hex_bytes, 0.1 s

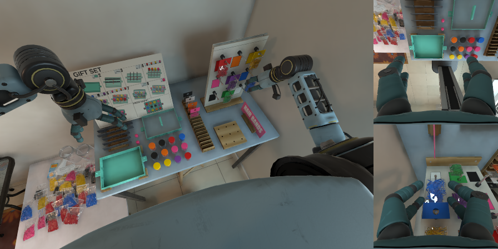R 318 519 511, -16 87 47, -95 0 -32, 45, tips 19 -31 131, 19 31 131, -19 31 131, -19 -31 131. L -264 410 224, 0 100 0, 95 0 32, 112, tips 19 66 131, 19 -66 131, -19 -66 131, -19 66 131. Base. Camera 722, 0 87 50, 100 0 0

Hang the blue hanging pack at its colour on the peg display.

7C67FE820800800800976800800800800800800800800800800800800800800800800800800000800800800800800800800800800800800800800800800
